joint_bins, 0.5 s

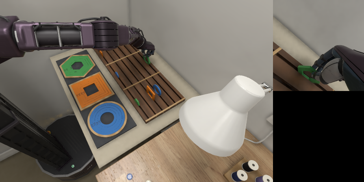R joints 83 38 -122 68 53 -35 78, 627 -271 932, 1 0 -100, 96 -26 1, 2, tips 13 32 104, 20 46 106, 5 47 105, -8 34 54, -18 33 49. Torso joints 791. Base. Camera 78 -711 1567, 42 40 -82, 68 -73 -1

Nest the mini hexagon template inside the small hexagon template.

138 134 130 140 134 119 121 0 128 128 128 128 127 127 128 127 127 128 128 126 128 128 126 128 128 128 128
